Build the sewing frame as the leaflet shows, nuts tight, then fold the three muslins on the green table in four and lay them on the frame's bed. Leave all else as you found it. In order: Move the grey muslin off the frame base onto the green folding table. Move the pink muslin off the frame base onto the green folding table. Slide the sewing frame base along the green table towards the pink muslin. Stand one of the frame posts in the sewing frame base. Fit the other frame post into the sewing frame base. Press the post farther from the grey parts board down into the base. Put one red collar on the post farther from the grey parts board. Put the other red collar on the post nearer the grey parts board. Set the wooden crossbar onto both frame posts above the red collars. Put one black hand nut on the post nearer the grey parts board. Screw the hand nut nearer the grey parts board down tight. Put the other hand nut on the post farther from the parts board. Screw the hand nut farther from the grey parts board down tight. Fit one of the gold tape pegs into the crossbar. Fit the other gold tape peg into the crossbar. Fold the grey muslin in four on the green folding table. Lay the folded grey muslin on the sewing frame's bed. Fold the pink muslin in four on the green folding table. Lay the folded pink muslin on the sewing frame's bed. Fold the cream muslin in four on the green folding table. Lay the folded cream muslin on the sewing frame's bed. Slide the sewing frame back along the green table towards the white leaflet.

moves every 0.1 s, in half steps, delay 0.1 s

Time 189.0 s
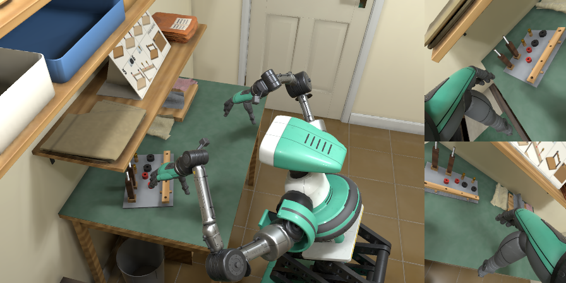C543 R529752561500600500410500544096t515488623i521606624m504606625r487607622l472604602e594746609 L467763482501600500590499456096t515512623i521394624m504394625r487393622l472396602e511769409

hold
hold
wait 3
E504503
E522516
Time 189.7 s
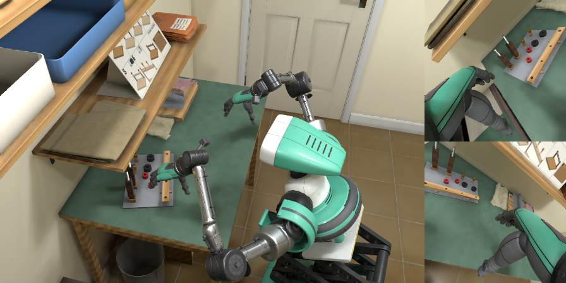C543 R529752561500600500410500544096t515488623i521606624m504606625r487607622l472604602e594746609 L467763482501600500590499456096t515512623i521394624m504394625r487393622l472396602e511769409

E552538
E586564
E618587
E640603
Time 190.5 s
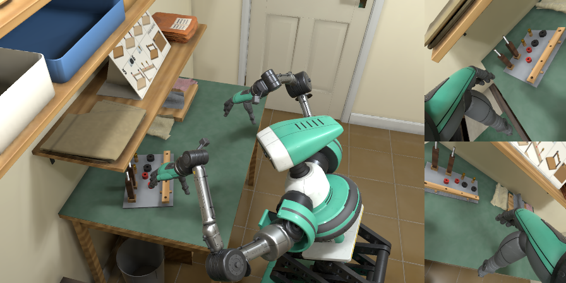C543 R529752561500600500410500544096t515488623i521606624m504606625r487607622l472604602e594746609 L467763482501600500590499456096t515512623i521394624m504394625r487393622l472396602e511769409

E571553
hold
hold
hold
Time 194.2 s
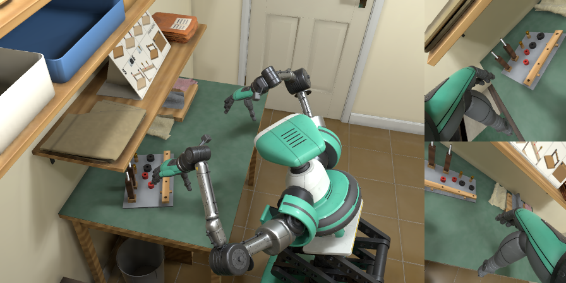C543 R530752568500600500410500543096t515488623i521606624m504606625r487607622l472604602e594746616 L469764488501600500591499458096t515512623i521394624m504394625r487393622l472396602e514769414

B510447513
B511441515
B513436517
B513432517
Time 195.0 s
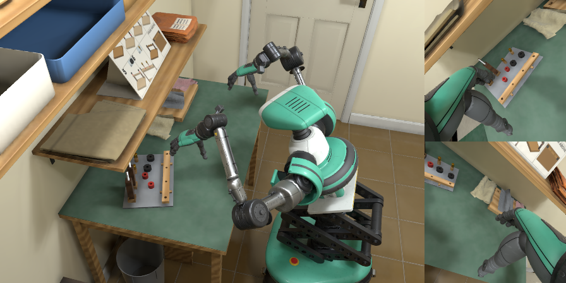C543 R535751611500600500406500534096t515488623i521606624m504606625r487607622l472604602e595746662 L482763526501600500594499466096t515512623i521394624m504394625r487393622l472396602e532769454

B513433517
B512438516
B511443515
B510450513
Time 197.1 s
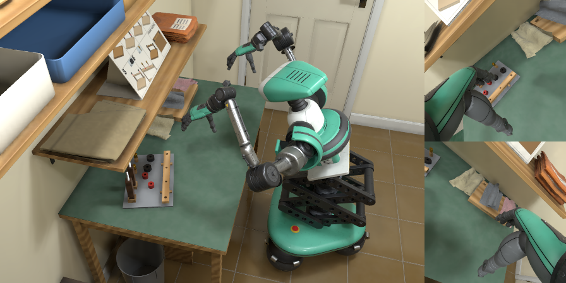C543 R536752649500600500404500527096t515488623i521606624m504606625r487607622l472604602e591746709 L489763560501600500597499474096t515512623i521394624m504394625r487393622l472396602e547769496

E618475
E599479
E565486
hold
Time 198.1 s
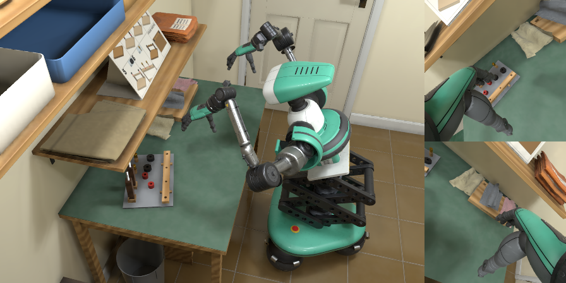C543 R536751649500600500404500527096t515488623i521606624m504606625r487607622l472604602e591746709 L489763560501600500597499474096t515512623i521394624m504394625r487393622l472396602e547769496

R502508518500496500500t500507501i500493501m500492500r500492500l500495503 L504512518500504500500t500493501i500507501m500508500r500508500l500505503
R502514529500492500500t500511501i500489501m500488500r500488500l500492504 L505520530500506500500t500489501i500511501m500512500r500512500l500508504
R503520537500490500500t500512501i500487500m500488500r500488500l500492504 L506526540500508500500t500488500i500513500m500512500r500512500l500508504
R502526546500488500500t500512500i500489500m500488500r500488500l501492504 L508536550500510500500t500488500i500511500m500512500r500512500l501508504
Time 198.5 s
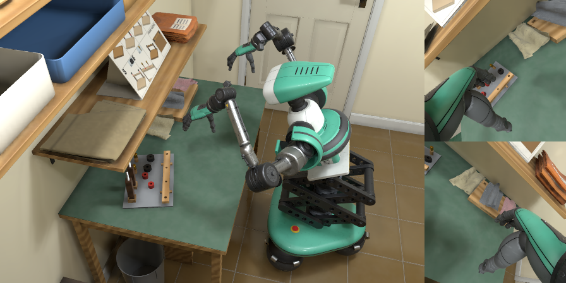C543 R536753652500600500403500524089t515495624i521598626m504599625r488599622l472600605e592749712 L490766563501600500596499471089t515505624i521402626m504401625r488401622l472400605e546769496

R500528553500486500500t500512500i500489500m500488500r500488500l501493503 L506540557500512500500t500488500i500512500m500512500r500512500l501507503
R499530556500486500500t500511500i500488500m500488500r500488500l501490502 L503540561500512500500t500486500i500512500m500512500r500512500l501510502
R497532556500486500500t500512500i500489500m500488500r500489500l500488501 L503538561500512500500t500488500i500511500m500512500r500511500l500512501
R494532553500486500500t500510500i500496500m500498500r500495500l500492500 L501538561501512502500t500490500i500504500m500502500r500505500l500508500e482498519
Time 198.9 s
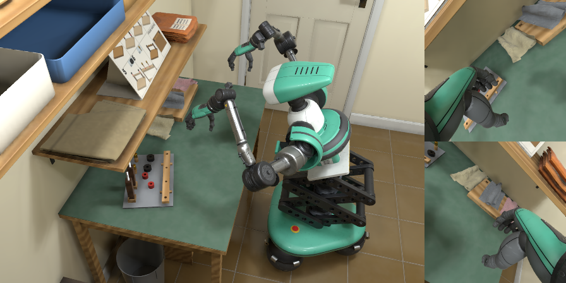C543 R536759663501600500401501515059t515509624i521583626m504584625r488584622l473589609e597758719 L491774575501600500593499464058t515490624i521417625m504416625r488416622l473411609e543770499

R490532550500484500500t500499500i500499500m500499500l499501500 L500538564501512502500t500501500i500501500m500501500l499499500e480496522
R490532548501484502500t500501500i500498500m500498500r500498500l500498500 L497536563500512500500t500502500i500501500m500501500r500502500l500502500e478498523
R487532545501486502500t501509498i500493499m500495499r500498500l500497500 L496536561502512499500t501488498i500509499m500506499l500503500e477500525
R485534541500486500500t502525495i500486498m500492499 L495534562503512501500t500499500i500502500m500502500l500501500
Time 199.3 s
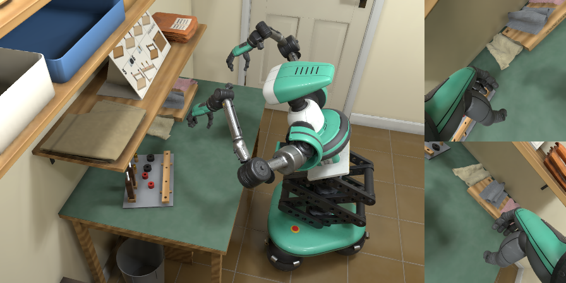C543 R534766673500600500400500503049t515515625i521578625m504579625r488578622l472583610e604767725 L491782587500600499590499456048t515485624i521422625m504421625r488421622l472417609e539770503

R485534540500486500500t500502500i500499500m500499500 L494532560501512502500t500492499i500504499m500503499l500502500
R482534538500484500500t499492502i500505501 L495530562500512500500t499505501i500497501m500500501l500501500
R481532535500484500500t499486502 L493530562500512500500i500498500
R478534533500486500500 L490530561500512500500
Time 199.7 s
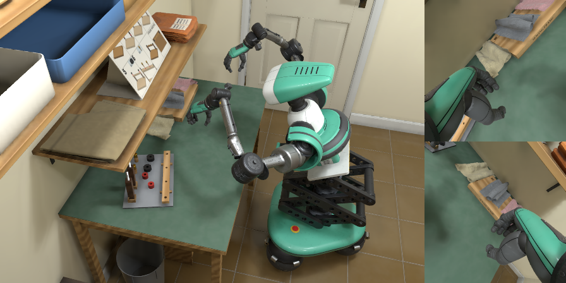C543 R531773682500600500400500493035t516524624i521573625m504575625r488577622l473579609e609773728 L490789600500600500586500449037t515478624i521427625m504425625r488423622l473421609e533770510

R474534533501486502500t500498500 L488528560501512502500
R472534534501486502500e512512504 L486524560501510502500e476498540
R469534532500486500500 L484524563500510500500e478496546
R467534531500486500500 L482524562500510500500
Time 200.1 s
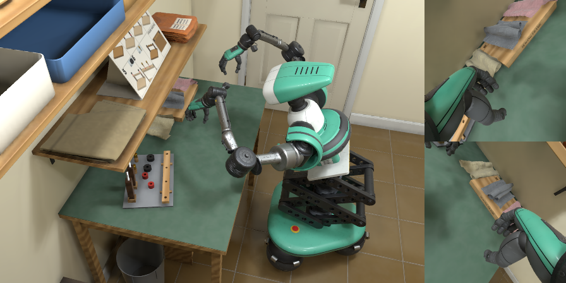C543 R526781689500600500402500482044t515517624i521576626m504576625r488577622l473579609e611777729 L487795613500600500581500442043t515482625i521424625m504424626r488423622l473421609e528771519

R464538530500486500500 L478526563503510501500
R461536529500486500500 L474524563503508501500
R460534529501486502500 L474522563500510500500
R457536528501486502500 L472518563500510500500
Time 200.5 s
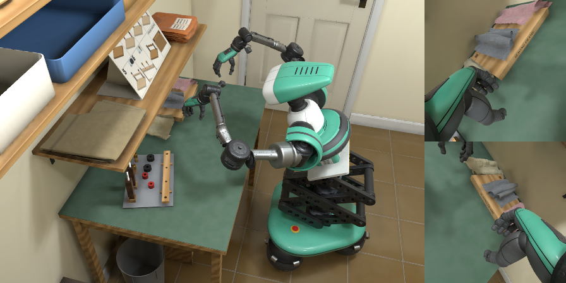C543 R518788695501600500404501472044t515517625i521576626m504576625r488577622l473579609e610779729 L483800626500600500577500436043t515482625i521424625m504424626r488423622l473421609e523772529

R456536526500486500500 L469518562501510502500
R459532521500486500500 L472516557501508502500
R463526515501488502500 L475514547501506502500e494500549
R472520510501492502500 L481508535501504502500
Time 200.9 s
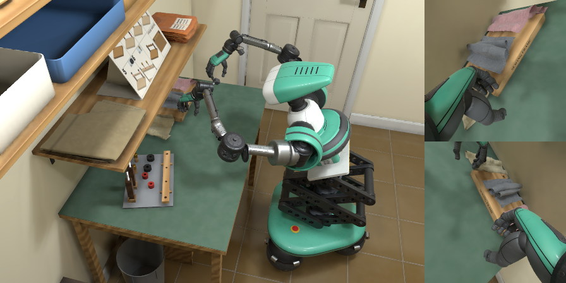C543 R509796701501600500407501462044t515517625i521576626m504576625r488577622l473579609e605781729 L477804639500600499572499431043t515482625i521424625m504424626r488423622l473421609e520774542

R481514507 L487502524503504501500
R491508503500498500500 L494504513
hold
hold
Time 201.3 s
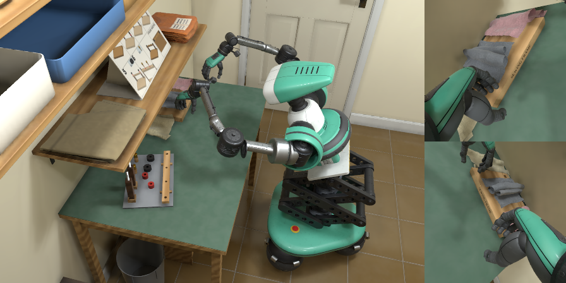C543 R505799702500600500409500459044t515517625i521576626m504576625r488577622l473579609e602782728 L474806645500600500570500429043t515482625i521424625m504424626r488423622l473421609e520774548

hold
hold
hold
L492498507
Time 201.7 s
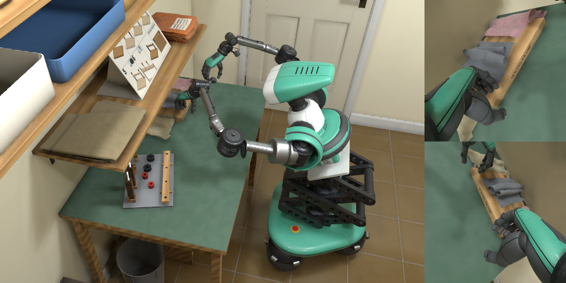C543 R505799702500600500409500458044t515517625i521576626m504576625r488577622l473579609e602782728 L474806645500600500570500429043t515482625i521424625m504424626r488423622l473421609e520774548

L485498516500502500500
L477500525
L472502529498502501500
L470502534500502500500
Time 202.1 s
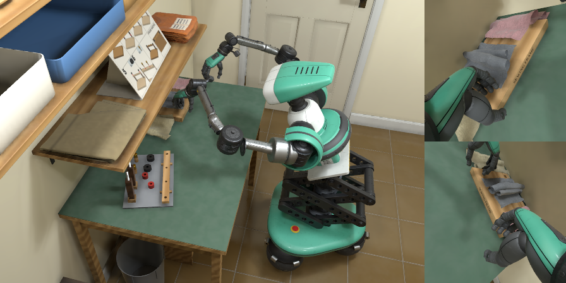C543 R505799702500600500409500458044t515517625i521576626m504576625r488577622l473579609e602782728 L470806649500600500570500428043t515482625i521424625m504424626r488423622l473421609e519774552

L470500534501504502500
L470502534
L470502534501502502500
L469504537
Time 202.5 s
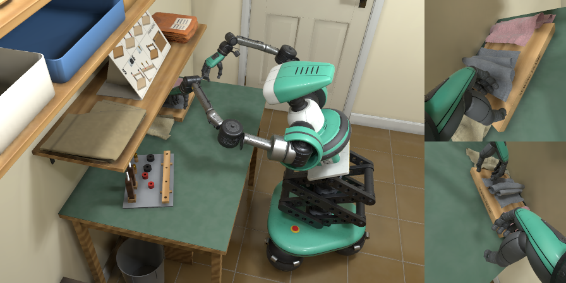C543 R505799702500600500409500458044t515517625i521576626m504576625r488577622l473579609e602782728 L464807656500600500568500427043t515482625i521424625m504424626r488423622l473421609e520775563

L471506536
L481512524
L493516511
L498512501
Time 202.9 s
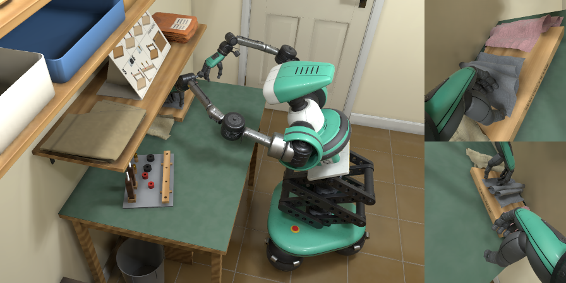C543 R505799703500600500409500458044t515517625i521576626m504576625r488577622l473579609e602782728 L459809662500600500568500426043t515482625i521424625m504424626r488423622l473421609e523777576

hold
hold
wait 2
L500502500
L500504500
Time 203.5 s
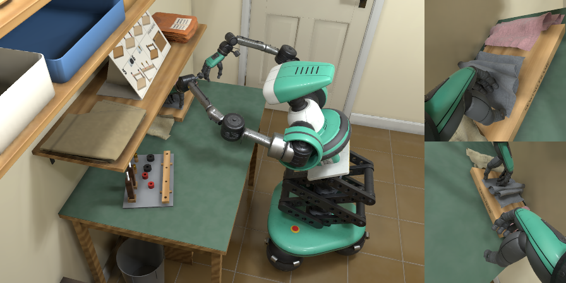C543 R505799702500600500409500458044t515517625i521576626m504576625r488577622l473579609e602782728 L459810662500600500568500427043t515482625i521424625m504424626r488423622l473421609e523778576

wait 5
L502498499
hold
hold
hold
L500502500
L500504500
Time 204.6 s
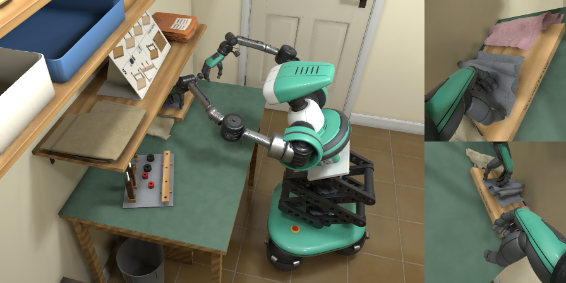C543 R505799702500600500409500458044t515517625i521576626m504576625r488577622l473579609e602782728 L459811662500600500568500427043t515482625i521424625m504424626r488423622l473421609e523778575

hold
hold
hold
L501502497
L501504497
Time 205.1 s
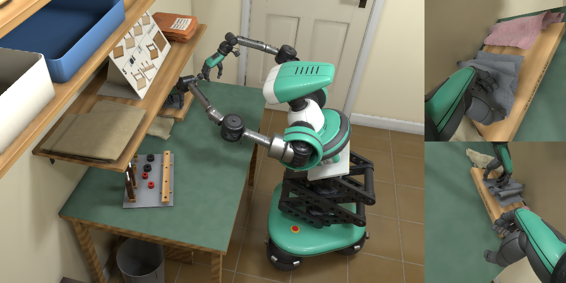C543 R505799702500600500409500458044t515517625i521576626m504576625r488577622l473579609e602782728 L459811662500600500568500427043t515482625i521424625m504424626r488423622l473421609e523778575

hold
L500502500
Lm500500499
hold
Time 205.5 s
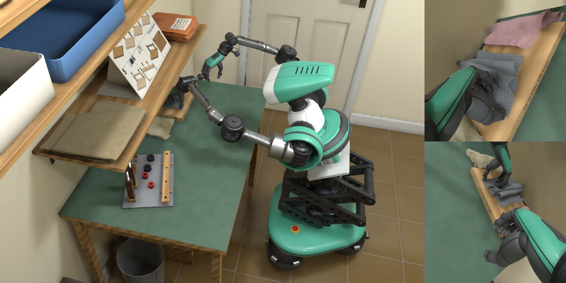C543 R505799702500600500409500458044t515517625i521576626m504576625r488577622l473579609e602782728 L459812662500600500568501427043t515482625i521424625m504424626r488423622l473421609e523778575

Lt500497500i500502501m500503500r500503500l500502500
Lt500495500i500504500m500504500r500505500l500504500
Li500505500m500504500r500505500
Lt500495500i500506500m500505500r500505500l500504500
Lt500495500i500505500m500505500r500505500l500504500
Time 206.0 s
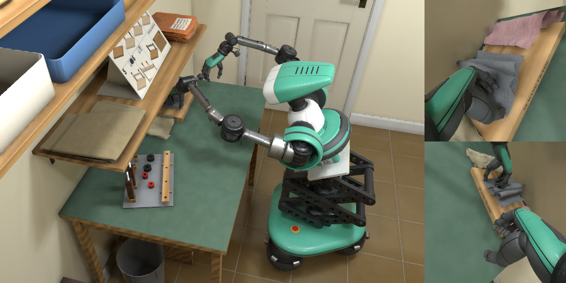C543 R505799702500600500409500458044t515517625i521576626m504576625r488577622l473579609e602782728 L459812662500600501568501427037t515479625i521426625m504428625r488427622l473424609e523778575

Lt500495500i500505500m500505500r500505500l500504500
Lt500495500i500506500m500505500r500505500l500505500
Lt500494500i500506500m500505500r500505500l500505500
Lt500494500i500506500m500505500r500505500l500505500
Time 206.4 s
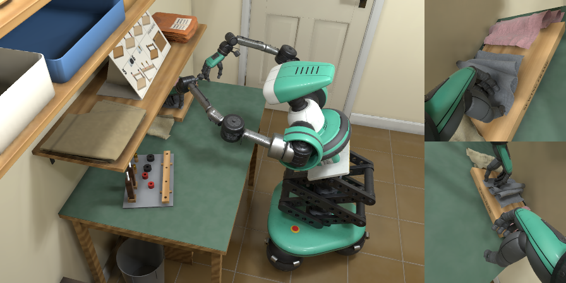C543 R505799702500600500409500458044t515517625i521576626m504576625r488577622l473579609e602782728 L459812662500600501568501427027t515475625i521431626m504434625r488433622l472429609e523778575

Lt500494499i500507499m500505500r500505500l500505500
Lt500494499i500508499m500505500r500505500l500505500
Lt500495500m500505500r500505500l500506500
Lt500496500i500506500m500505500r500505500l500506500
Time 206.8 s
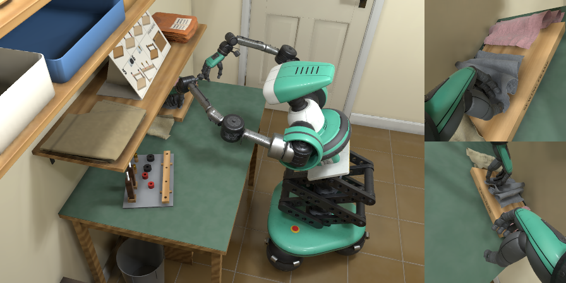C543 R505799702500600500409500458044t515517625i521576626m504576625r488577622l473579609e602782728 L459812662500600501568501427014t515468624i521437626m504440625r488440622l472436609e523778575

Lt500496500i500506500m500505500r500505500l500506500
Lt500495500i500506500m500505500r500505500l500506500
Lt500495500i500508499m500505500r500505500l500506500
Lt500495500i500508499m500505500r500505500l500506500
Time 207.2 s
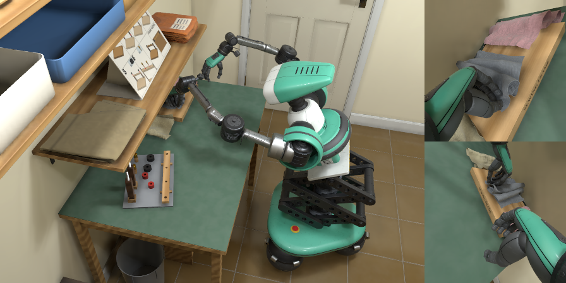C543 R505799702500600500409500458044t515517625i521576626m504576625r488577622l473579609e602782728 L459811662500600501568501427004t515464624i521442626m504446625r488446622l472443610e523778575

Lt500495500i500508499m500505500r500506500l501506500
Lt500494500i500507499m500505500
Lt500494499i500506498
Lt500493499
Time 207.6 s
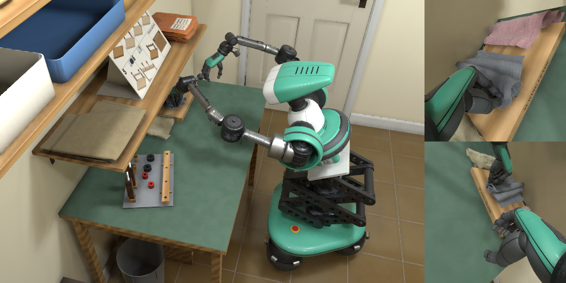C543 R505799702500600500409500458044t515517625i521576626m504576625r488577622l473579609e602782728 L459812662500600501568501427000t515459625i521449626m504451626r488452622l473450610e523778575

Lt502488495i499507497m500504497
Lt503478490i498512495m501507496
Lt504471485i497516493m501509495
hold
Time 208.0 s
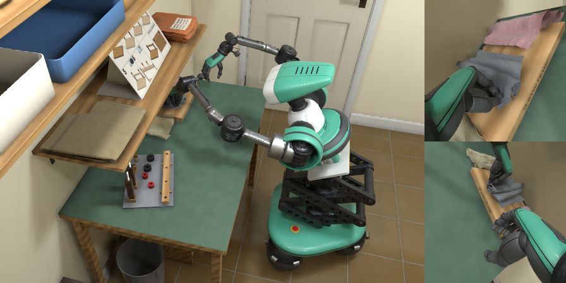C543 R505799702500600500409500458044t515517625i521576626m504576625r488577622l473579609e602782728 L459812662500600500568500427000t514455624i522450625m504453625r488453622l473451610e523778575

hold
hold
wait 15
L502494499
L501488497
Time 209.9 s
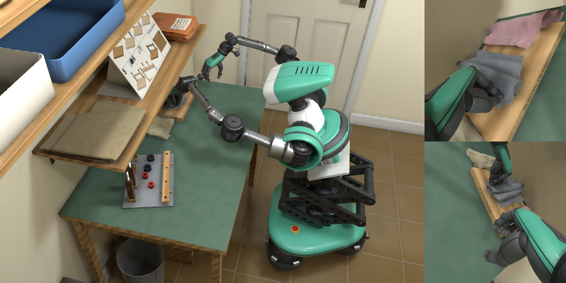C543 R505799702500600500409500458044t515517625i521576626m504576625r488577622l473579609e602782728 L459812662500600500568500427000t514454623i523452625m504453625r488453622l473451610e523778575

L501480496
L502478493
L503480490
L502486489
